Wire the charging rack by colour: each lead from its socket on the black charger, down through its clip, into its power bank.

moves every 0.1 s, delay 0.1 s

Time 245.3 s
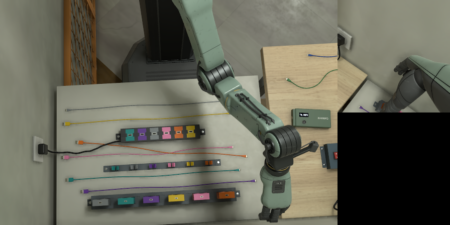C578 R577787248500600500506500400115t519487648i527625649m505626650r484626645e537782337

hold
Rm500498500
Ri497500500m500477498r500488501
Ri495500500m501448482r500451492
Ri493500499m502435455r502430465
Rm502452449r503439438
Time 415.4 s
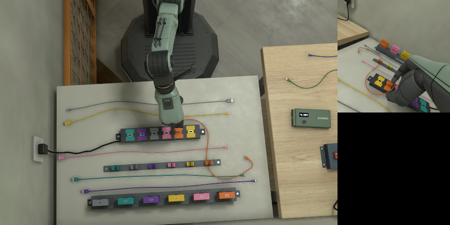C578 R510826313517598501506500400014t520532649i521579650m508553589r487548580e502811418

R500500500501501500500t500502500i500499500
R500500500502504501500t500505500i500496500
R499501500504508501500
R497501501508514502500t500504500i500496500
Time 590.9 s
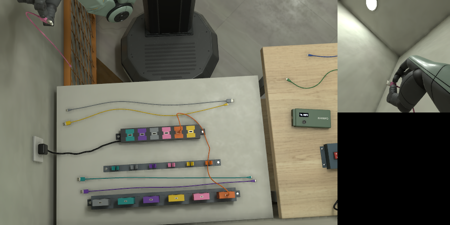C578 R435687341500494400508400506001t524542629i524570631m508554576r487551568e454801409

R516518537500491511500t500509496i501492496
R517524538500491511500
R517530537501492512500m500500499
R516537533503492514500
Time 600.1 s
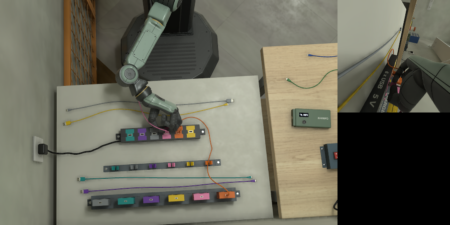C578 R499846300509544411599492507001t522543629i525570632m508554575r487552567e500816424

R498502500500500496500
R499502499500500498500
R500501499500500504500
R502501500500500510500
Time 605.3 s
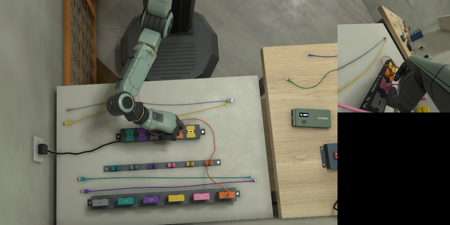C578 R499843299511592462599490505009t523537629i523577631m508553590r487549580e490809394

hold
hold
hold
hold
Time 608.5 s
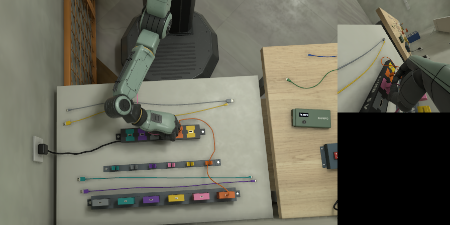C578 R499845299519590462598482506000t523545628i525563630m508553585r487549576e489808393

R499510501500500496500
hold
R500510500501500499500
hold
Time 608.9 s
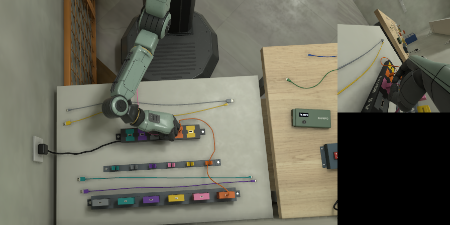C578 R499845299521590462598479506000t522546627i525563630m508553585r487549576e488808393

hold
R500508500i501496499
R500507500t500498500i500502500m500499501r500500501
R500505500t500491502i498511501m500500502r500500503
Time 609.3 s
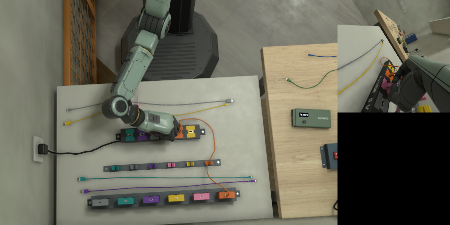C578 R499845299521590462598479506000t522546627i525564630m508553585r487549576e488808393

R500503500t500487502i498516501m500499504r500500504
R500501500t501485503i498516501m500500503
R500500500t501486503i499508500m500500503
R500499502m500501503
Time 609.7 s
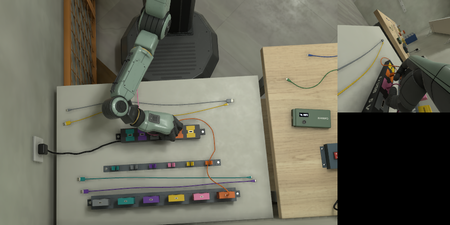C578 R499846299521590463598479506015t523532629i523580630m508552589r487549580e488808393

R499496505t500497500
R500493511m500500501
R501490517t500502499m500500499
R502486525500501501500t500503499
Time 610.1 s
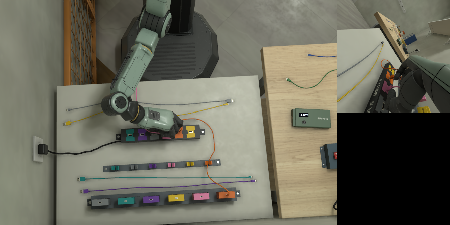C578 R499842305521590462598479505017t522530629i523581630m508553590r487549580e489810397

R505484532500501502500
R512486539501502504500t500502500
R519489544503503506500
R526493547504504508500
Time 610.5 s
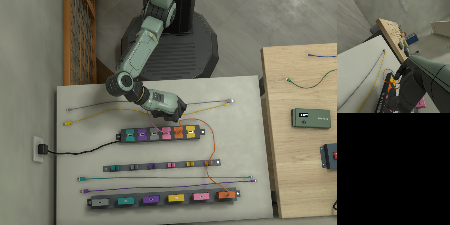C578 R504836320514592463599485502015t523532629i523581630m508553590r487549580e495814412

R531497548505504510500
R536500548507502511500
R538504546508501511500
R535508539508500510500
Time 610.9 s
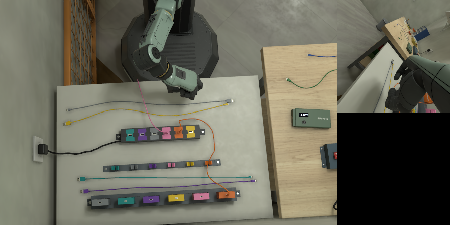C578 R518836342496596471600503497015t523532629i523581630m508553590r487549580e503817430

R532511534509499510500
R530513531509499510500
R528516528508498510500
R526518526507498511500
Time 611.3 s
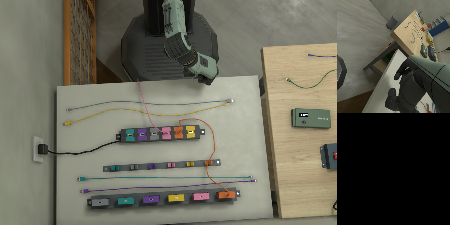C578 R531842356480597483598520499015t523533629i523581630m508553590r487549580e503817438

R524519525506499512500
R521520523504499512500
R518521521503499513500
R517521521503500513500
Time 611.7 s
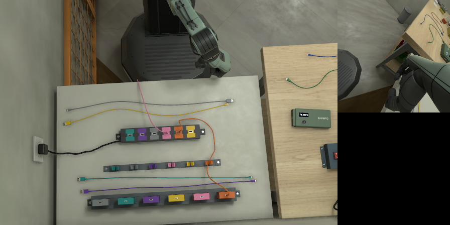C578 R541852368458590490591542503015t523533629i523581630m508553590r487549580e500816440

R515522520501501514500
R512524518499501516500
R510524516498501516500
R508519512497502513500
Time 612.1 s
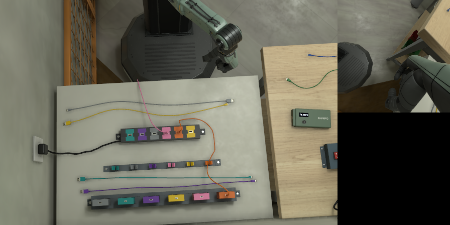C578 R545861375439579490579561501015t523533629i523581630m508553590r487549580e499817437

R504513508497502508500
R501507504498500504500
hold
R500500500500500499500
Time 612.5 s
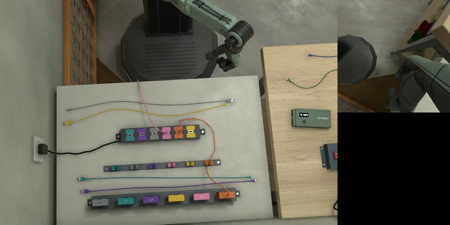C578 R545864377432573488573568498015t523533629i523581630m508553590r487549580e499817436

hold
hold
Rt500496506i499505508
Rt500484516i497520517
Rt500470520i497535518
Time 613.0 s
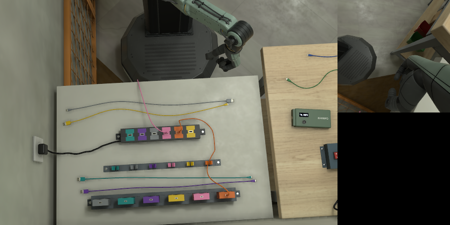C578 R546864377433573488574567498024t523528636i521588640m508553590r487549580e499817436

Rt500464513i498536509
Rt498472504i500521502
Rt497485499i500509498
Rt497493498
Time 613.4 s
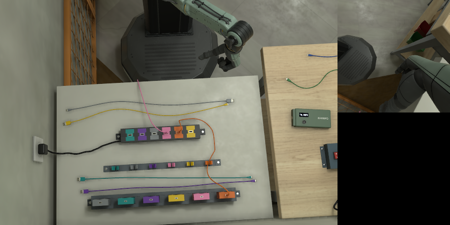C578 R546864377433573488574567498078t521490649i520623649m508553590r487549580e499817436

hold
Ri500501500
hold
R500503500t500499500
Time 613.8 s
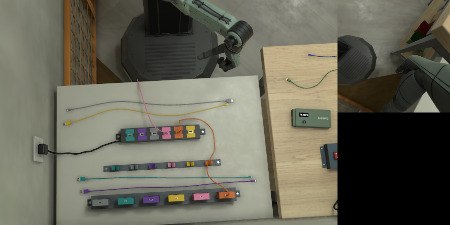C578 R546864377433573488574567498082t519488647i519625648m508553590r487549580e499817436

R500509500e501509500
R500516500e501518499
R500521500e500522500
R500525499e500521500
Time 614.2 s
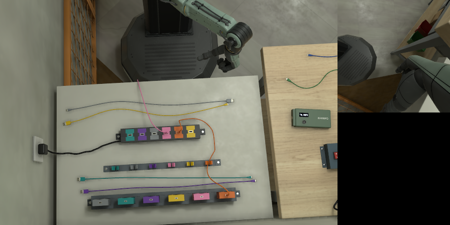C578 R546871377433573488574567498083t519487647i519625648m508553590r487549580e499823436

R500525500e500521500
R500521500e500521500
R500521500e500521500
R500520500e500521500
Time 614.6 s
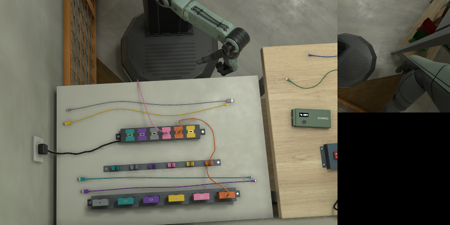C578 R546881377433573488574567498083t519487647i519625648m508553590r487549580e499832436

R500521500e500521500
R500520500e500520500
R500519500e500520500
R500518500e500520500
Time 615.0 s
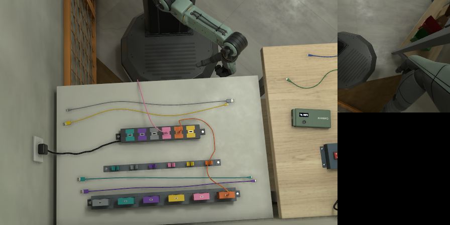C578 R546889377433573488574567498083t519487647i519625648m508553590r487549580e499841436

R500514500e501520499
Re501512499
hold
R500500500
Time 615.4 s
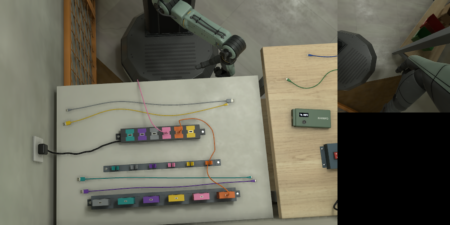C578 R546894377433573488574567498083t519487647i519625648m508553590r487549580e499847436

hold
hold
R499504500499501502500t500506501i500499500
R498507500497502505500t500509501i500496501
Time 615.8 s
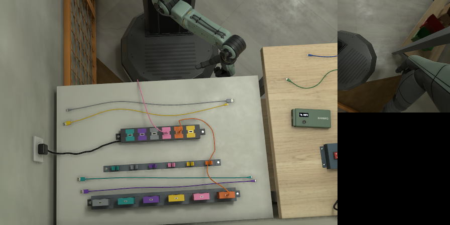C578 R545895377431571488572569496079t519490648i519624649m508553590r487549580e499847436

R498512500494504508500t500512501i500493501
R496516499491505510500t500511500i500491501
R493516496489507510500t500511500i500490500
R491516494489508510500t500511500i500490500
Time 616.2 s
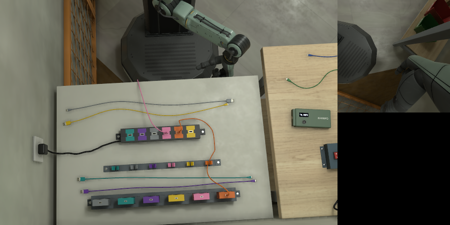C578 R543900376421560486561577482061t520503648i520614650m508553590r487549580e500847435

R488515491488508510500t500511500i500490500
R485513489488509509500t500511500i500489500
R483512488488510508500t500511500i500489500
R481512488488511507500t500511500i500489500
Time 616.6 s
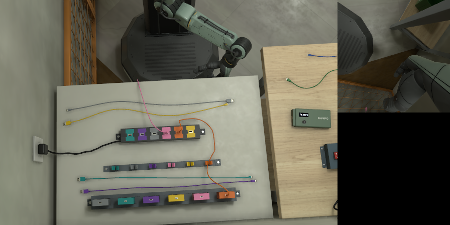C578 R535906371411544490543579457039t519518649i520599650m508553590r487549580e501847433

R479512487488512507500t500509500i500489500
R478511487489512507500t500509500i500489500
R479510488489511506500t500508500i500489500
R479509488488512506500t500504500
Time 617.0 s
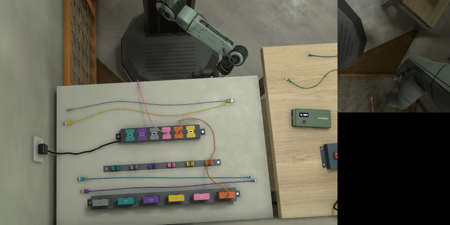C578 R526910367406534500528575440024t519527649i520587650m508553590r487549580e504847432

R479509489488512506500t501504499i501494499m500500499r500500499
R480509490488511506500t500498500i500500501m499500500r500499500
R483508491488511506500t500501500i500498500
R485506492487511506500t500502501i500497501r500500501
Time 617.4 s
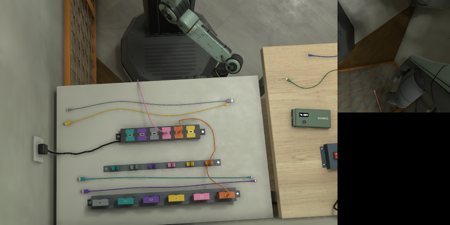C578 R517914362404525513505562422020t520529648i520583650m507552589r487548580e507847429

R487505492486509505500t500504500i500496500
R488504492485508504500t500508498i501491498m501500499r500501499
R488501492485508503500t500501500i500499500m501500500r500500499
R488499491484507502500
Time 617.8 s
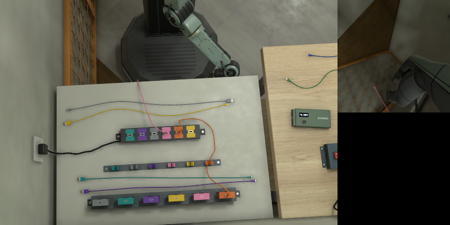C578 R512915359405523520492545411010t520535648i521576649m508552589r487549579e511846425

R485499491484507501500m500500501r500500501
R481498490484507499500
R477496490484506498500
R474495492484507498500
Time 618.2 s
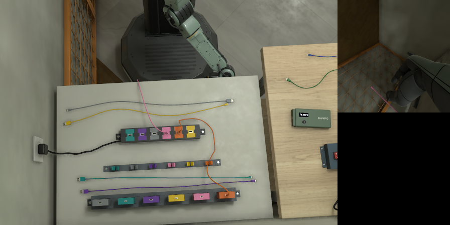C578 R502914355408530525480519404015t520532649i520580650m508552590r487549580e509846426

R473494493485507498500
R473494494486506497500
R478495497489505498500
R486496498493503499500
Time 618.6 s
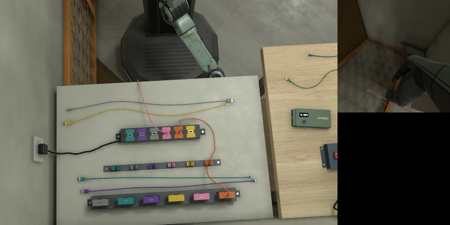C578 R492912353412538527472503404015t520532649i520580650m508552590r487549580e505847429

R494498499497501500500
hold
R500500500
hold
R499501500
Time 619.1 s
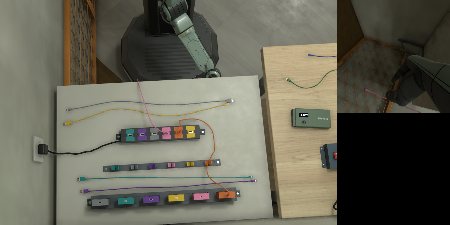C578 R491912353412539527471500404015t520532649i520580650m508552590r487549580e505847430

R497505500500502500500
R493510501500504500500
R487518501500507500500
R482525501500510501500
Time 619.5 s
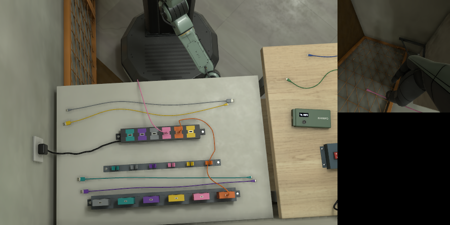C578 R488915353413539531467500406015t520532649i520580650m508552590r487549580e507847427

R481527501499511501500
R481527502499511500500
R480524504500509500500
R481520506500506500500
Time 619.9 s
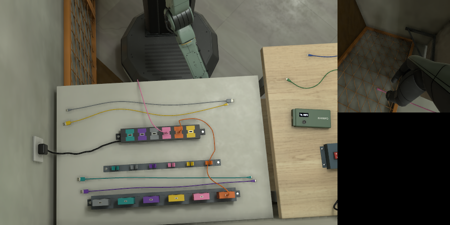C578 R480927355419538545451499413015t520532649i520580650m508552590r487549580e512845414

R483515507499503499500
R484510508
R486506509500500500500
R490502507500500500500
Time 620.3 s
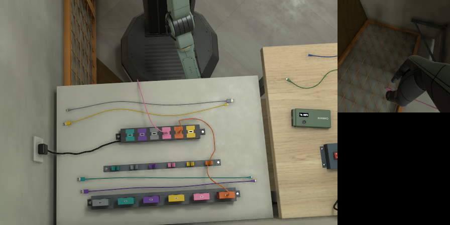C578 R472933358421538549447499415015t520532649i520580650m508552590r487549580e511845413

R493501504
R496500503
R498500501
R499500500
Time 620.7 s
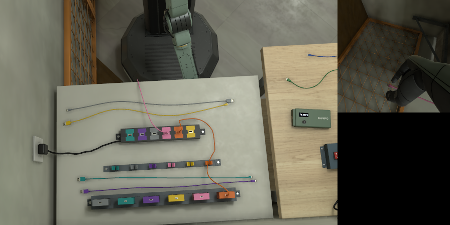C578 R470933360421538548447499415015t520532649i520580650m508552590r487549580e509845415

hold
hold
R501499500t500504500i500496500
R502499500t500506500i501494500
R503500499i501493500
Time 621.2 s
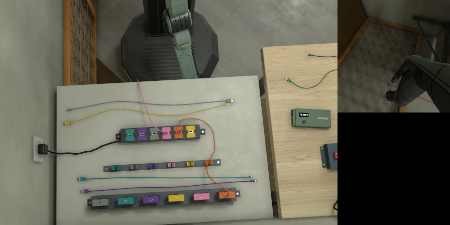C578 R470933360421538548447499415012t520534649i521578651m508552590r487549580e509845415

R503500499t500505500i501493500
Rt499504500i500494500
Rt499504500i500494500
Rt500505500i501494500
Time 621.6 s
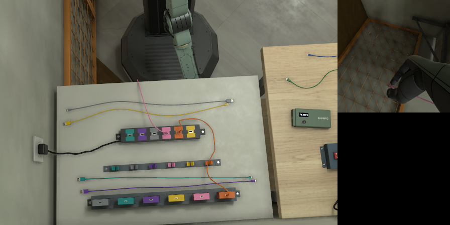C578 R471933360421538548447499415002t519540649i521570651m508552590r487549580e510845415

Rt500505500i501493500
Rt500505500
Rt500505500
Rt501506498i501493498m500500499r500500499
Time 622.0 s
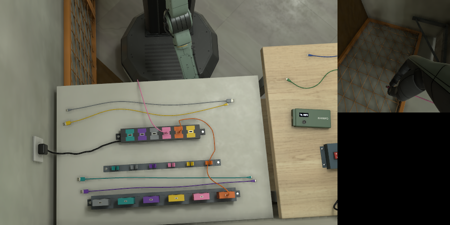C578 R471933360421538548447499415000t519545649i522564651m508552590r487549580e510845415

Rt502511495i502487495m500500496r500500496
Rt501513495i502486495
Rt501513496i502487495m500500496r500500496
Rt501514496i502487495m500500496r500500497
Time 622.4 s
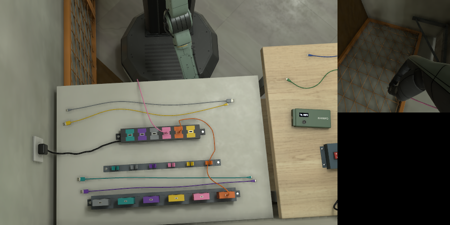C578 R471933360421538548447499415000t519547648i523561650m508552586r487549576e510845415

Rt502515495i503485494m500500496r500500497
Rt502516495i503484494m500500496r500500497
Rm500500496r500501497
Rm500500496r500501497
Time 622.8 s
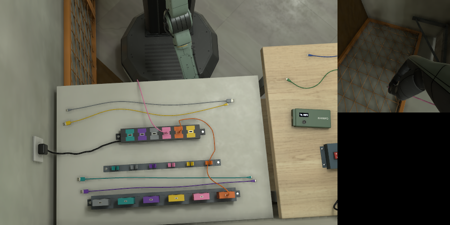C578 R471933360421538548447499415000t519548648i524561650m508553581r487549573e510845415

Rt501506498i500496498m500500496r500501497
Rt500501499i499501500m500501498r500501498
Rt500500499i500502500m500501501r500501500
Rt500495500i499506501m500500505r500499503
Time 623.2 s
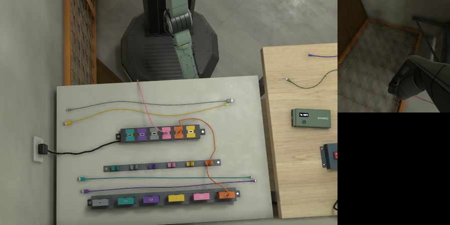C578 R471933360421538548447499415000t519547648i523563650m508553577r487550570e510845415

R499500500t500488500i498514501m500499509r500499507
Rt500485500i497517500m500499509r500499507
Rm500500507r500499507
Rt500494500m500500503
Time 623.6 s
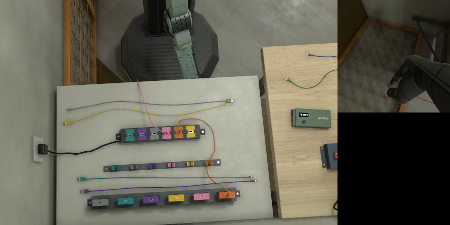C578 R470933360421538548447499415010t519535648i521577651m508552587r487549577e510845415

Rm500500502
hold
Rt501501501
hold
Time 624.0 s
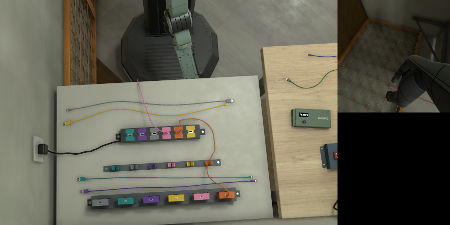C578 R470933360421538548447499415016t519531648i520581650m508552590r487548580e510845415

R499500500t500501500
hold
R499500501
R499500501
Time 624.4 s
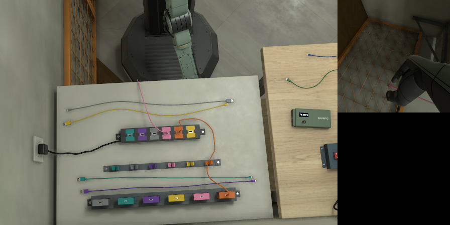C578 R470933360421538548447499415015t519532648i520581650m508552590r487548580e510845415

R499500500
R499500500
R499500500
hold
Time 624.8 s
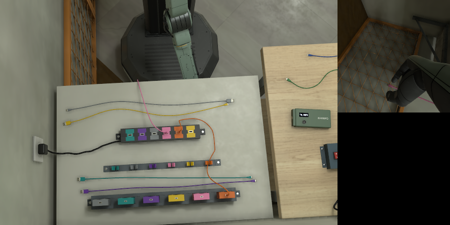C578 R469933360421538548447499415015t519532648i520581650m508552590r487548580e509845415

hold
R502500499
R504500497
R508499495
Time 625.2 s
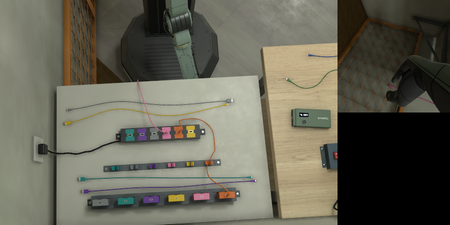C578 R470933359421538548447499415015t519532648i520581650m508552590r487548580e510845414

R512497493
R516493489
R519488484500499500500
R519482482499498500500
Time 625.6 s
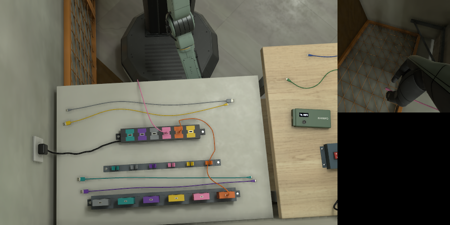C578 R477930354421538548448499415015t519532648i520581650m508552590r487548580e513844410

R518477482499498500500
R516471489
R512468496
R507475501501500501500
